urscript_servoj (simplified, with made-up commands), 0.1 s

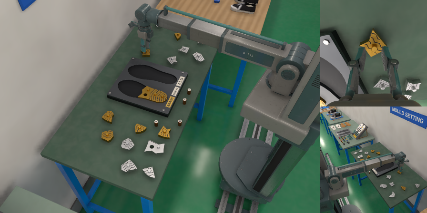R joints -5 89 148 146 0 -89 2, 800 62 904, -1 0 -100, 5 -100 0, 33. Torso joints 659. Base. Camera -13 1063 2009, 36 -50 -79, -82 -58 -1
servoj([-0.0817, 1.5476, 0.148, 0.146, 0.0049, -1.5535, 0.0295])
rq_move(168)
set_torso([0.659])
set_base([0.000, 0.000, 0.0000])

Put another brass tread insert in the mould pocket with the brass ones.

servoj([-0.0815, 1.5256, 0.148, 0.146, 0.0018, -1.5292, 0.0294])
